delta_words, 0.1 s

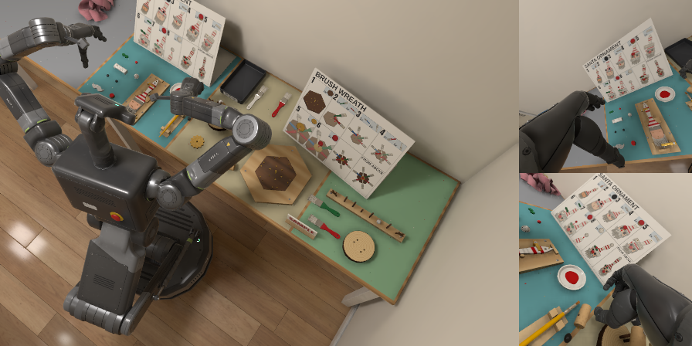R -268 1329 863, 1 98 19, 12 -19 97, 22, tips 16 22 124, 16 73 125, 6 43 73, -10 40 65, -22 39 59. L -563 1098 889, 0 100 0, -34 0 -94, 96, tips 15 12 123, 21 -106 124, 4 -106 125, -13 -107 122, -28 -104 102. Base. Camera 1419, 0 93 38, 100 0 0

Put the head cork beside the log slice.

R left 1 down 4 near 4 tipnear 4 open 14t499490501i499509501m500500501r500500501l501500500 L right 0 tipaway 0 B500500500
